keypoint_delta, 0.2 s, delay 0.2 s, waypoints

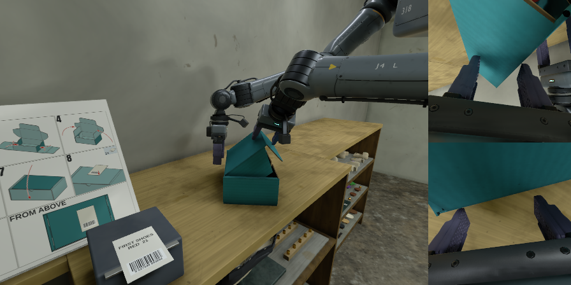R 14 271 741, -4 99 -13, -13 -13 -98, 94. L 159 176 666, -13 72 68, -96 -26 8, 55. Base. Camera 349, 0 28 96, 100 1 0

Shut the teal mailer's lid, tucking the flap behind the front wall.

R510501491501500499501499499 L488505503 B500500500
